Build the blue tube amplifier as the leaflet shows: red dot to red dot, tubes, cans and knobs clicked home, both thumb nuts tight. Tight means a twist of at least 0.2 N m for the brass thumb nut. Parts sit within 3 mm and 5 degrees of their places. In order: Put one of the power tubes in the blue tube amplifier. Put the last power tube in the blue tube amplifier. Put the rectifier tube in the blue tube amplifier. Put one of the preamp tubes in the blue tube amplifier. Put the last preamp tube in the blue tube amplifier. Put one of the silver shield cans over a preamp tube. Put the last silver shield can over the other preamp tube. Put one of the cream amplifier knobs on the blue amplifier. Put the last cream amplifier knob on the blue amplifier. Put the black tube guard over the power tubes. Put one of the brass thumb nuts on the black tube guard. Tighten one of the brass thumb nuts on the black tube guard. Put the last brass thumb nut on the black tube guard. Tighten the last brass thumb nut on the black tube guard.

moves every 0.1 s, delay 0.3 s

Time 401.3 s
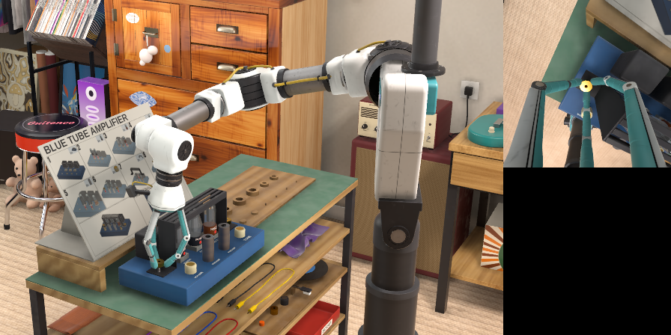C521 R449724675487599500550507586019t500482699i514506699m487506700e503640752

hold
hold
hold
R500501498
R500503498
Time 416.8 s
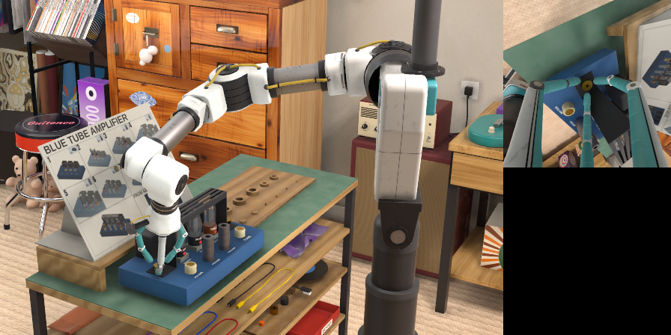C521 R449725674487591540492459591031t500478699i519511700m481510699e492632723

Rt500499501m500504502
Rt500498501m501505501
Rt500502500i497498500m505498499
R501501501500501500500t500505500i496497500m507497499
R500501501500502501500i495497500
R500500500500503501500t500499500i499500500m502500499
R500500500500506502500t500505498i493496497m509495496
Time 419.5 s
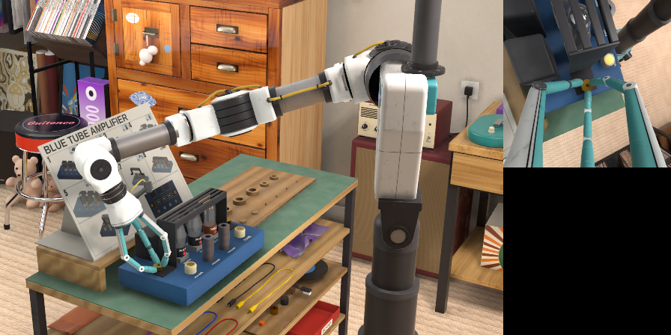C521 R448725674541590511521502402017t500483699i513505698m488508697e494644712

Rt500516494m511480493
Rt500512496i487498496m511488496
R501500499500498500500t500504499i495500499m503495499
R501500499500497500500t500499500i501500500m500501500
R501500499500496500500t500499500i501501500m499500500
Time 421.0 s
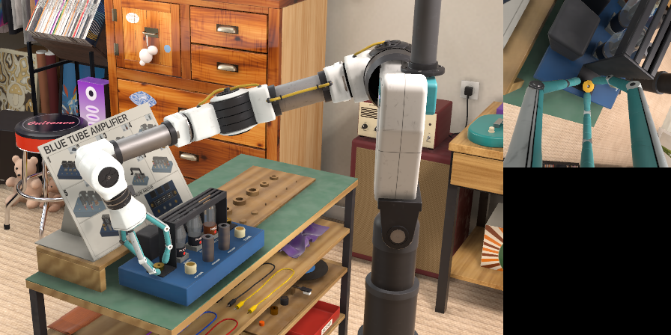C521 R448726674531591529592480466028t500478699i518508698m483510698e493642710

R507499499499425488500
R506499499500426483500
R505499499501427479500i501501500
R504499499503427477500
R504499499504431477500
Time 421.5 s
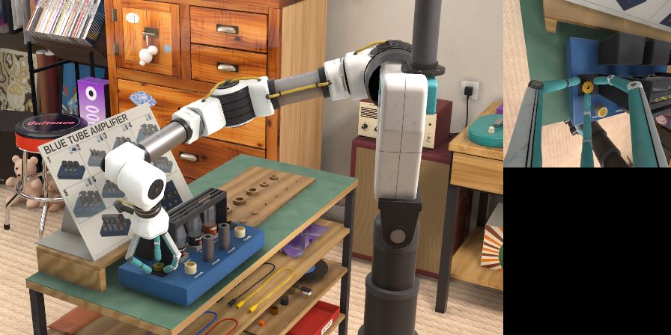C521 R448726674498590543572471563033t500477699i519511699m480512699e493638718

R503499499504449483500
hold
R502499499501488496500
hold
Rt500499501
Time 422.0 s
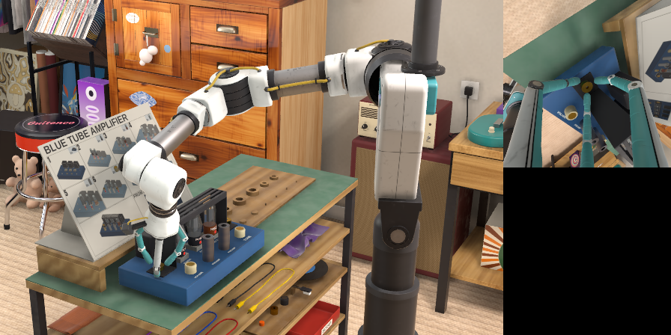C521 R448726674487590541495458591033t500477699i520512699m480511699e492633723

Rm500502501
Ri498499501m502501501
R501500500500501500500t500499500i497498500m505500500
R501500500500502501500i496498500m506499500
R501500500500503501500i495498500m506498500
R500500500500507502500i496498500m501501500
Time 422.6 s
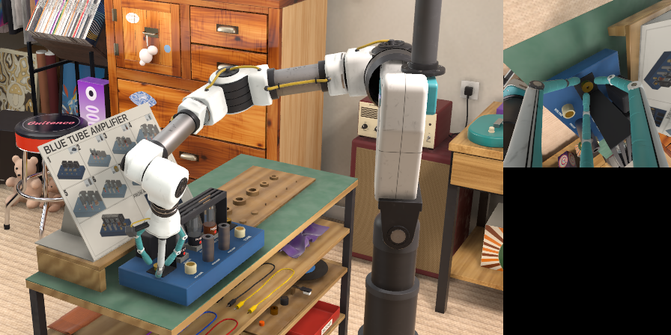C521 R449726674487591540492459591032t500477700i519511700m481510700e492633723

R499500500498525508500i500500501m502500499
R499500499497546514500t500507498i493496497m509495496
R498500499496562520500t500513496i485492494m517490494
R498499498497569522500t500516495i480489491m522487491
R497499497499572521500i483490493m520485492
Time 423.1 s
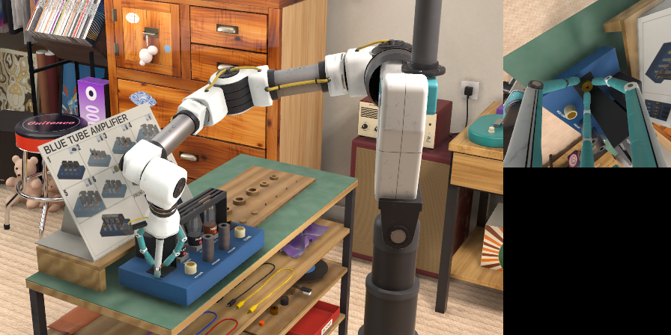C521 R448726674488591541507460591028t500476699i516509700m484510700e492633723

R496499498501574518500i484492494
R494500499502576513500i488493496m518483492
R492500501502577507500i487492495
R492500503502578503500
R493500504502578502500i486492494m515482492
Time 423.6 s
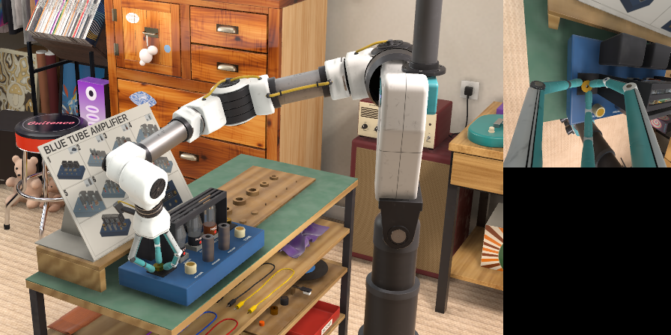C521 R449726674508591542591476534017t500483697i510506697m488511699e493640715

R494500505506577505500
R496500504512575508500
R498499503518574510500i484493494m514481492
R499499503520570509500
R499499502516551506500i484495494m513482493
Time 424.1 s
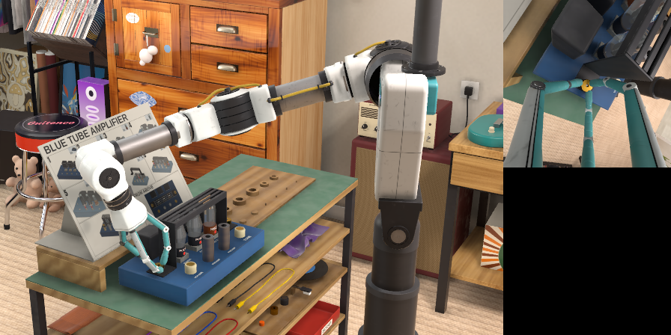C521 R448726674538590520575483436017t500483697i511506698m490510698e493643709

R500500502510530503500
Ri483496494m511482493
R501500501502504501500
Ri483497494m510481494
hold
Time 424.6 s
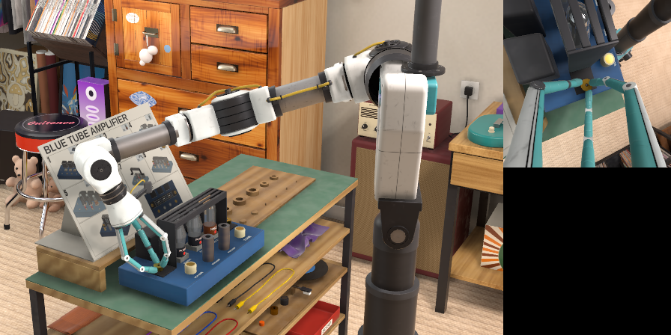C521 R448726674541590511521503402016t500482698i512505698m491509697e494644711

hold
R501500501500499500500t500509497i487498496m510489496
R501500501500498500500t500503499i496499499m503495499
R501500501500497500500t500499500i501500500m499500500
R501500500499493500500t500498500i501500500m499500500
R502501500493474498500t500498500i502501500m498500500
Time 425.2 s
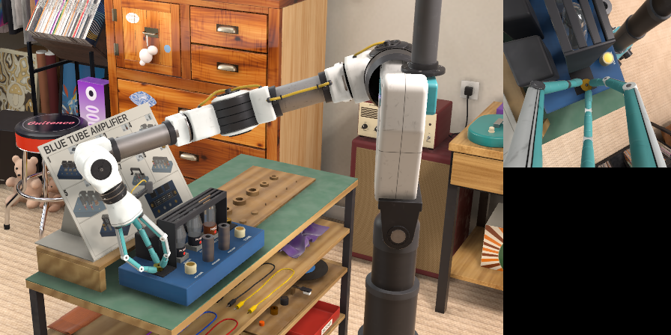C521 R448726674541591511520503402016t500482698i511505698m490509697e494644712

R502500499487454495500t500498500i502501500m498500500e500501490
R502500498482437493500t500499500i502500500
R503500497482429491500t500501500i502499500
R504499495488425492500t500502500i502499500
R506499494494424495500
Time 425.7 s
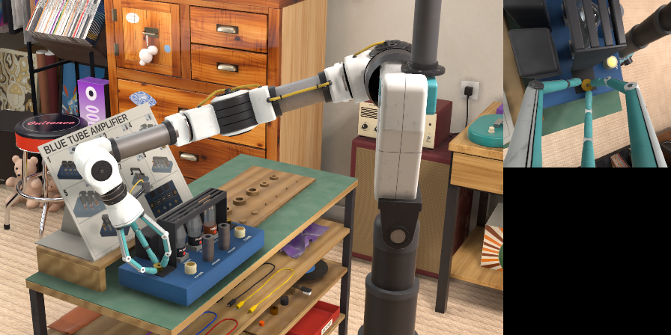C521 R448726674540591514541496409022t500480698i513507698m488511698e494644711

R508499494498422498500
R509499495499422498500m502500499
R509499497499423494500m502500499
R508499498499425488500i499500500m503500499
R506499500500426483500
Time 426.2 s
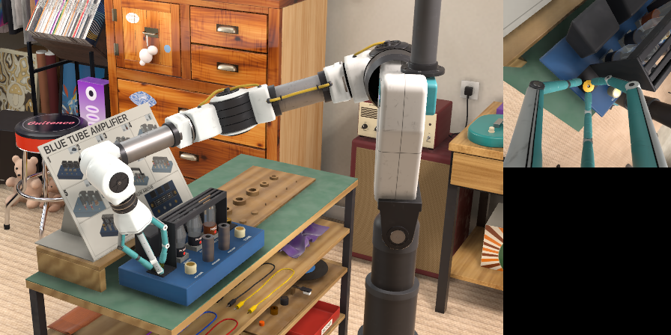C521 R448726674524591535597480487023t500481698i516507698m486511698e493642711

R505499499501427479500m504499499
R504499500503427477500
R503499500505431478500m505500499
R502499500504449484500m506500499
hold
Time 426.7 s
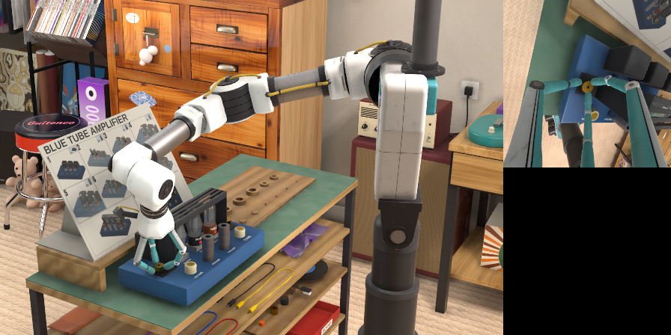C521 R448726674493590542548466581023t500481698i515507698m485510698e492636721

R501499499501488496500
hold
Rm506501499
Ri498498500m507502499
Rt500498502i502502502m499502502
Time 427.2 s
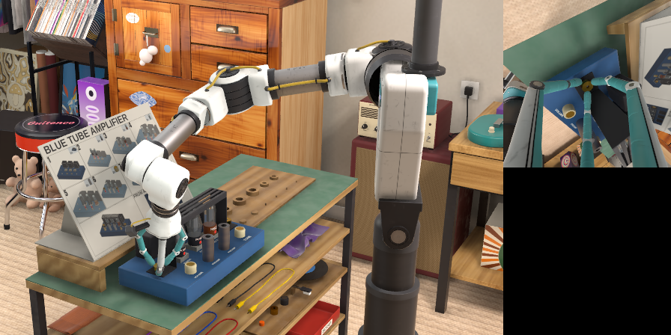C521 R449726674486590541493458591023t500481698i516508698m485509698e492633723

R499500500500501500500t500501502i502503502m497502502
R499500500499502500500m496502501
R499500500499503501500t500499501i498500500m501500500
R500500500499507502500t500504498i490494497m510495497
R499500500498525508500t500510496i482490493m518491494
R498500499497546514500t500515495i481488492m521489492
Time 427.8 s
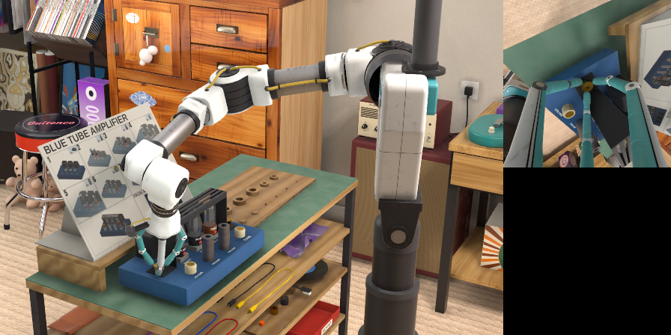C521 R449726674487591540493459591026t500482699i517510700m482509699e492633723

R498500498496562520500t500514495i482491493m519489492
R498500499497570522500t500514496i486492495m520487492
R497500499499573521500m519485492
R496500499501575518500i485492494e503518480
R494500500502576513500m517484492
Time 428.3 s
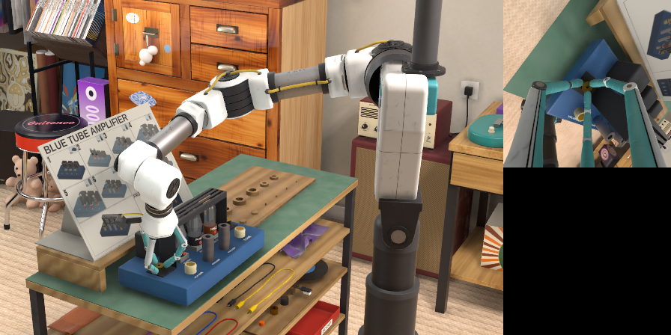C521 R449726674494591542551466579017t500485698i511506698m487510698e492636720

R493500502502577507500i483493494m516483493
R493500503502578503500m515482493
R494500505502579502500
R496500504506578505500i482493493m514481493
R498500504512576508500
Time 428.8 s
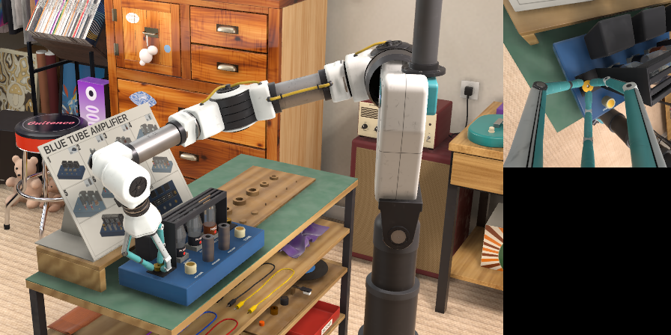C521 R448726674519591538597478504017t500485698i512506698m488510698e493641713

R499500502518574509500i481494493m512480493
R499500502520570508500
R500500501516552506500
Rt500514495i481496493m510481495
hold
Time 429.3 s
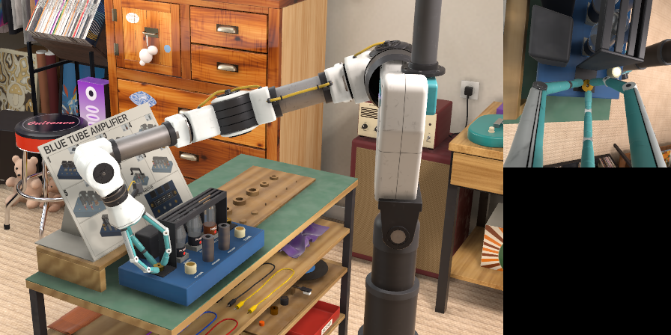C521 R448726674540590515545494411016t500484699i513505699m489508697e494644710

Rt500515494i480497493m509481495
hold
hold
Rt500512496i486498495m509489497
R501501500500498500500t500504499i495499499m503495499
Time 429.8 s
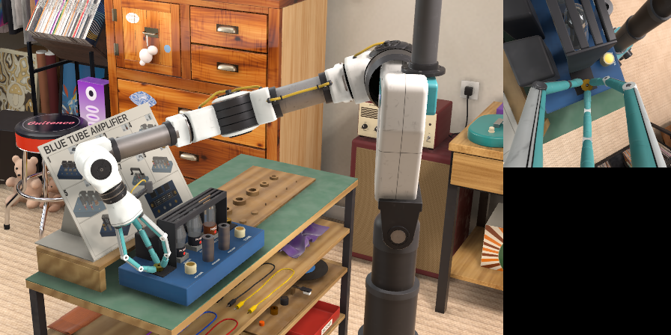C521 R448726674541590511521503402017t500483699i512505698m488507697e494645712

R501501500500497500500t500499500i501500500m500501500
R501501499499493500500t500499500m499500500
R501501499493475498500t500498500i502501500m498500500
R502500498487454495500t500498500i502501500m497500500
R503500497482438492500t500496500i504502500m496501500
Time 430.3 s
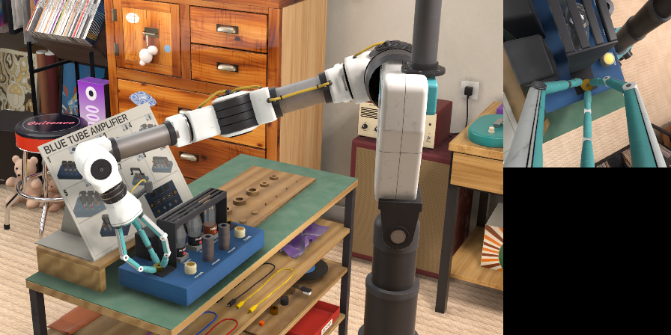C521 R448726674541591512523502403019t500481699i513506698m488509697e494644712

R504500496482429491500t500498500
R505499495488426492500i504501501m499501500
R506498494494423495500i501500500
R507498493498422498500i501501500e499495513
R509499494499422498500i501502500m499501501
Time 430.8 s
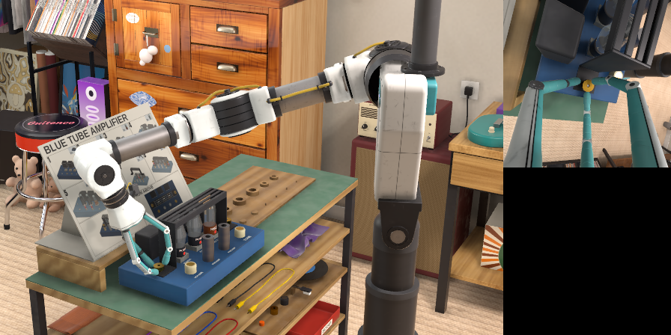C521 R448726674535591524583481448028t500478699i518508698m484509697e493643709

R509499496499423494500t500499500m498501501
R508499499499425488500
R506499499500426483500i501501501
R505499499501427479500i501501501m498501501
R504499500503427477500
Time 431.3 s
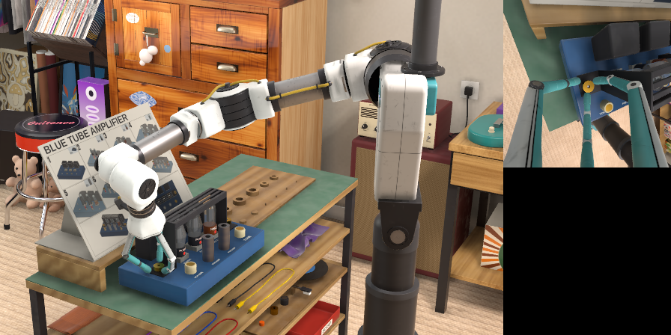C521 R448726674502590543585476547030t500477699i519510699m482510698e493640717

R504499500505431478500i500501500
R503499499504449484500i500501500
R502499499t500499501
R501499499501488495500
hold
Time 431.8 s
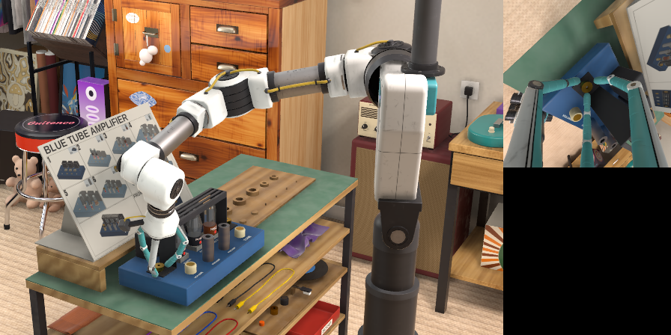C521 R448726674487590541503459591033t500477699i520511699m481511699e492634723

Rm500502500
hold
Ri498499500m503501500
R501500500500501501500t500499500i496498500m504500500
R501500500500502501500t500499500
R501500500500503501500t500501500i496498500m504499500
R501500500500507502500i499499500m501501500
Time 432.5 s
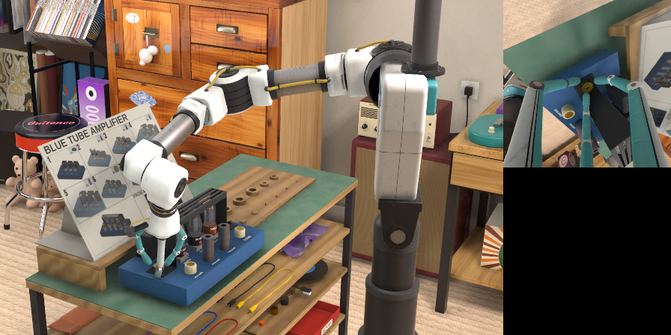C521 R448726674487591540492459591032t500477700i520511699m480509699e492633723

R500500499498525508500t500507498i492495497m508497497
R499500499497545514500t500513496i485491494m516492494
R498500499496562519500t500516495i480489492m521488492
R498500498497569522500i483492493
R498500498499573521500t500512497i486493496m521485492
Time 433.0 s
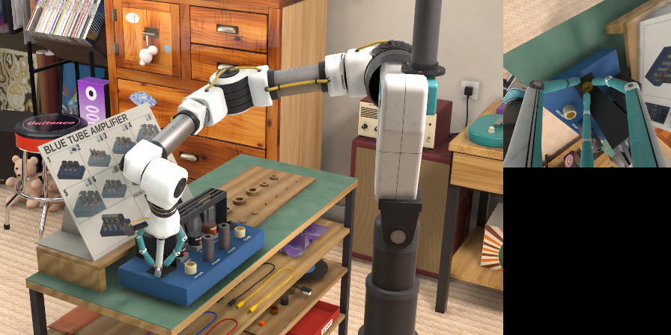C521 R448726674488591541501459591027t500478699i515508699m483510699e492634723

R496500498501574518500t500511497i485494495m519484492
R495500499502576512500i484495495m518482492
R493500501502577507500i482496494m516482492
R493500502501578503500i481496494m514482493
R493500504502578502500
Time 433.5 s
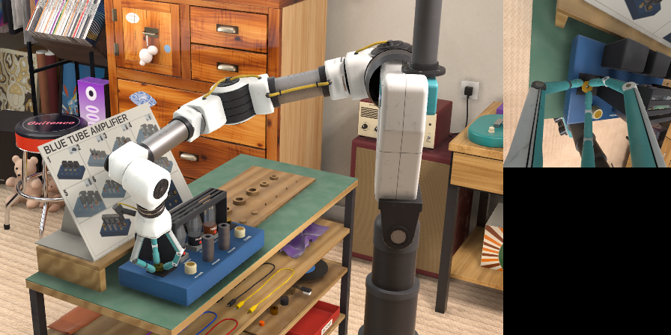C521 R448726674502590543581474552017t500484698i512504698m488511698e492639717

R495500503506577505500i480497493m515480492
R497500502512575508500
R498500501518574510500
R499500501520570509500i479499493m513480493
R499500500516552506500
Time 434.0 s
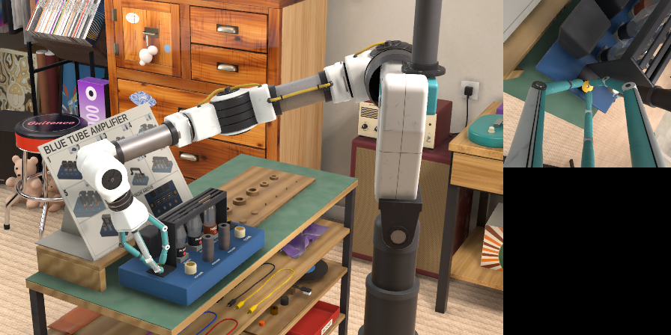C521 R448726675535590525586480453017t500484698i512505698m488511698e493642709

Ri479497492m513486494
Ri480497492m514489494
Rm515491494
hold
Ri480496492m515492495
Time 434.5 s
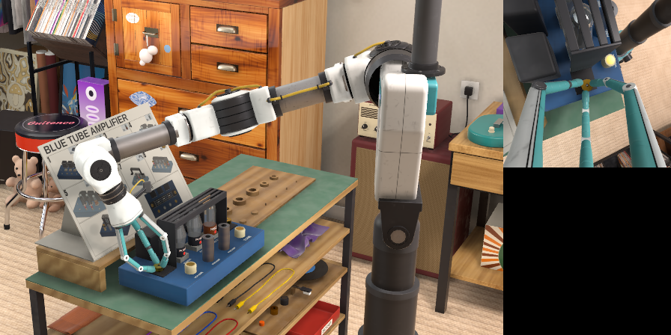C521 R448725674541590512522502403016t500484698i511507698m486504697e493644711

R501501499500500501500t500508497i485497494m511494496
R501501499500499501500t500503499i495499498m504498499
R501501499499498501500t500499500i501500500m499500500
R501501499499497500500t500498500i501501500
R502501499498493499500t500498500i501501500m498500500
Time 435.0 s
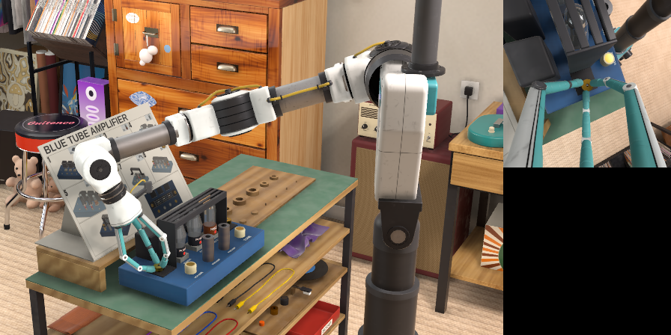C521 R448726674541590511520503402016t500484698i512507698m487505697e494644711

R502501498493475497500t500497500i502502500m497501500
R502500497487454495500i503502501
R503500496482437493500t500499500m498501500e500500491
R503499496482429492500i504501501
R505499495487425492500t500501500
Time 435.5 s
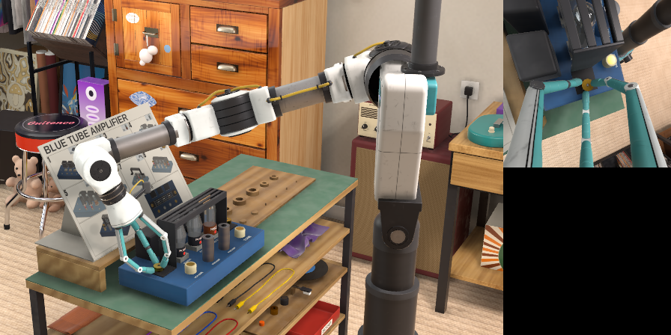C521 R448726674541590513534499406022t500481698i513508698m484506697e493644711

R506499495494423495500
R507499494498422498500t500500501i501501500m500501500
R509498495499422498500t500498501i502501500m499502501
R509499496499423494500
R508499498499425488500t500498500m498503501
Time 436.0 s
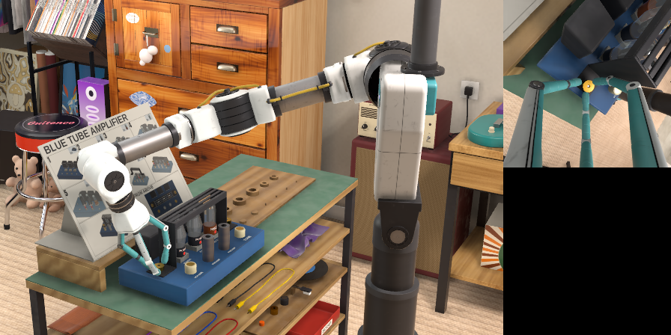C521 R448726674524591535597480487026t500481698i517510699m482506697e493642711

R506499499500426483500
R505499499501427479500
R504499500503427477500i501501501m499501501
R504499499505431478500t500499501m499501501
R503499500504449484500
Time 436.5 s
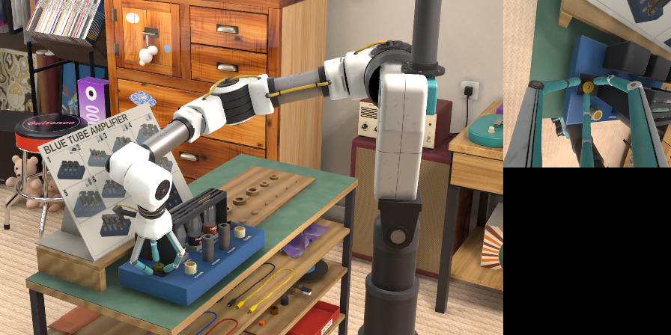C521 R448726674495590542556468576031t500478699i519511699m481510698e492637720

R502499499
hold
Rt500499500
Rt500498500m501502500
hold
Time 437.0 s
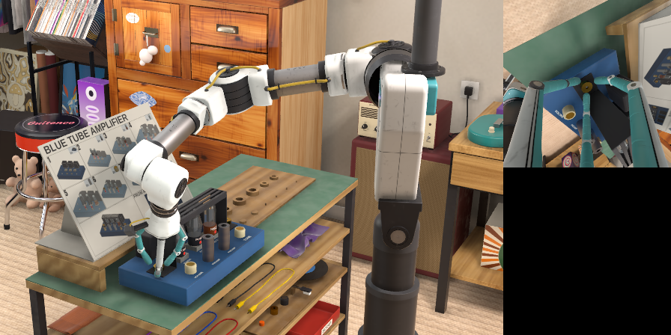C521 R448726674486591540493459591033t500478699i520512700m479510699e492633723

Rt500502501i497498500m503501501
Rt500504501i496497500m505500501
R501500500500502500500i495497500m505499500
Rt500499500i495497500m506498500
R501500501500507502500t500507498i494496498m508496497
R500500500499525508500t500513496i487493495m516491494
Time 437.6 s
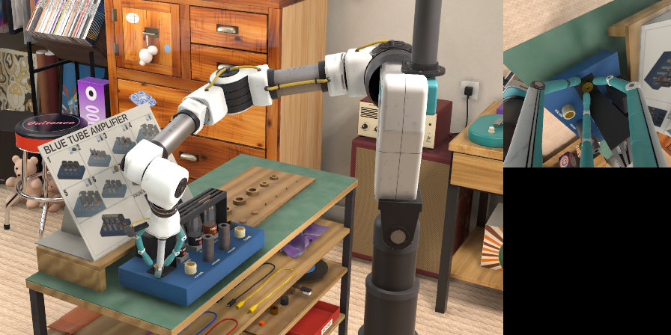C521 R448726674486591540493459591028t500479700i516509700m482510700e492633723

R499500500497546514500t500520494i482490492m522488491e502515492
R498500499497562519500m520488491
R498500499497569522500t500516495i485493494m520485491
R498500499499572521500t500511496i484494494m520484490
R497500499501574519500i483495494m518484491
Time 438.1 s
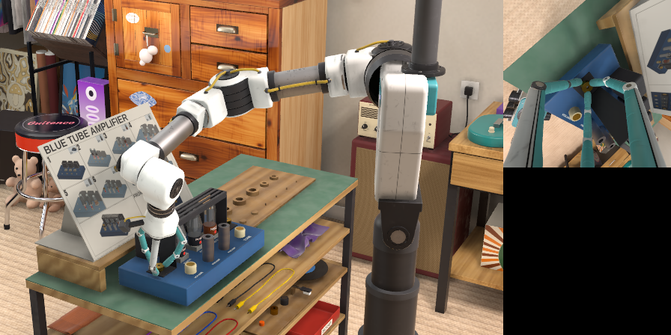C521 R448726674492591542533463587017t500485698i511505697m485511700e492636721

R495500500502576513500i483496494m517484492
R493500501502578507500i482497494m516484493
R493500502501578503500
R494500503501578502500i481497493m515483493
R496500503506576505500
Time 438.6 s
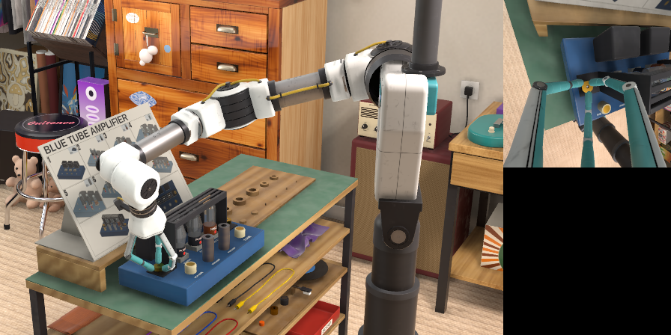C521 R448726674515591540597478514017t500485698i512505698m487511698e493641713

R497500502512575508500t500510497i479497493m514482493
R498500501518574509500
R499500500520570509500i479499492
R499500500516551506500
R499500499509529504500
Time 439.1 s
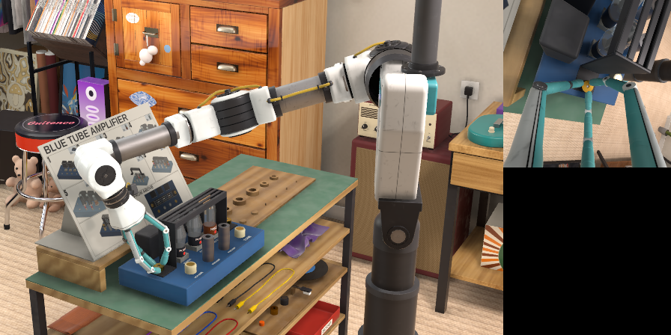C521 R448726675539590519568486428017t500485698i512505698m488510698e493643709

R500500498504512502500t500513495i479501492m513483494
R500500498
hold
Ri479500493m512484495
Rt500511496i485497495m509489497
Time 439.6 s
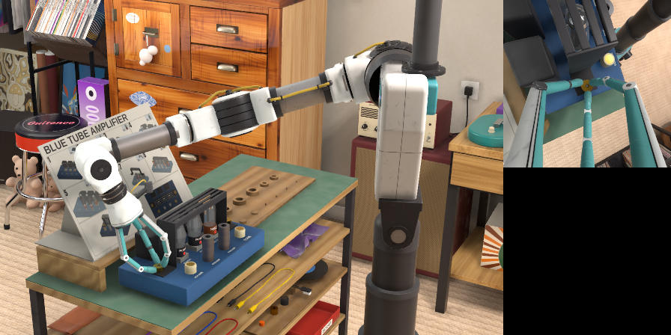C521 R448726674541590511520503402017t500483699i512506698m488508697e494644711

Rt500504499i495500499m503496499
R499500499500497500500t500499500i501500500m499500500
R500500499499496500500t500499500i501501500m499501500
R500500499498492500500t500498500i502502500m498501500
R501500498493475498500t500498500m498501500
R502500497487454496500t500497500i502502500m497501500
R503499496483438493500t500498500m499500500
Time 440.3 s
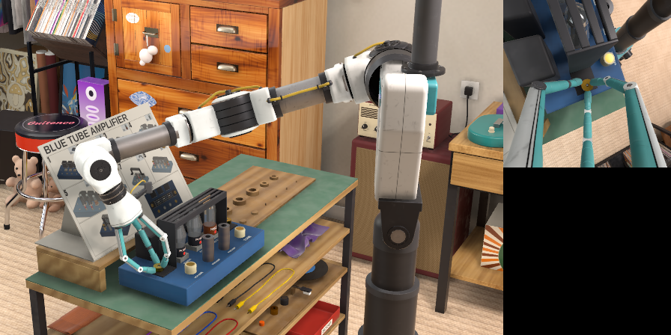C521 R448726674541590512521503402020t500481699i513506698m487509697e494644711

R503499496482430491500i503501500
R504499495488426492500
R506499494493424495500m500500501e499498504
R508498494498422498500i502501501m498501501
R509499495499422498500
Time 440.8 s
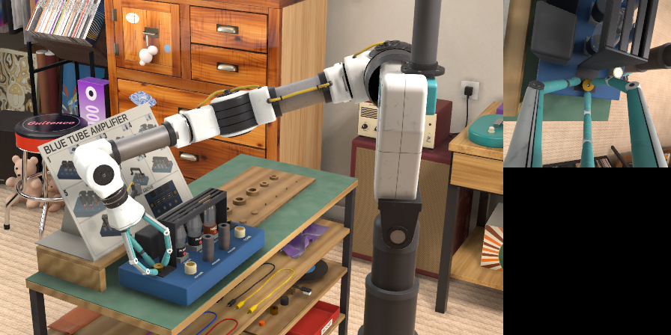C521 R448726674538590520571485431026t500478699i516508698m485510697e493643709

R508499497499423494500t500499500
R508499498499425488500
R506499499500426483500
R505499499501427479500
R504499500503427477500
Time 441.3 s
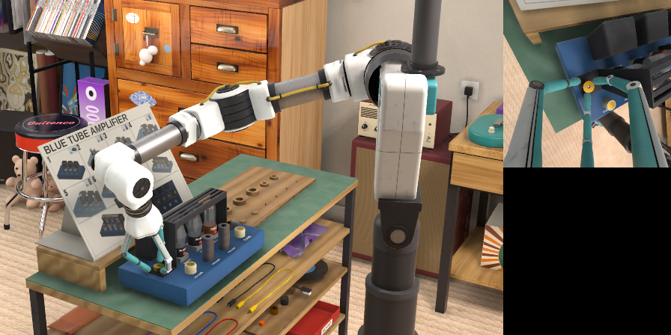C521 R448726674505591542590477538029t500478699i518509699m483511698e493640717

R504499499505431478500
R503499499504449484500
hold
hold
R501500499501496498500
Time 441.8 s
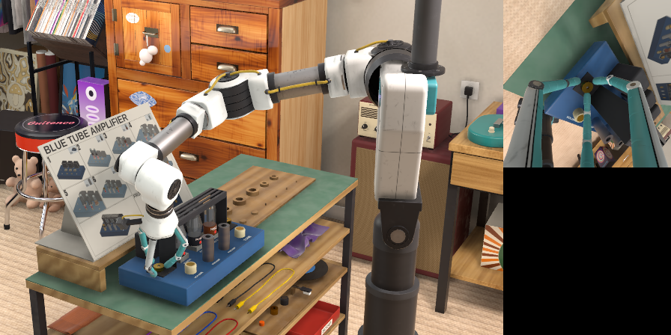C521 R448726674488590541510460591030t500478699i518509699m482511698e492634722

Rm502501500
Rm503501500
hold
R501500500500500500500t500498501i499500501m499502501
R501500500500501500500i497499501m498502501
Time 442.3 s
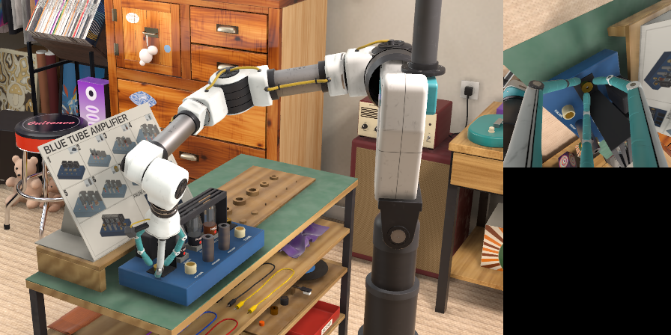C521 R448726674486590540492458591030t500478699i518509699m481510698e492633723

R501500500499502501500
R501500500499503501500i496498500
R500500500499507502500t500503499i495498498m505498499
R499500500498525507500t500510497i488494495m514493496
R499500499497545514500t500516495i481490492m521488493
R499499499497561519500t500515496i482490493m520488493
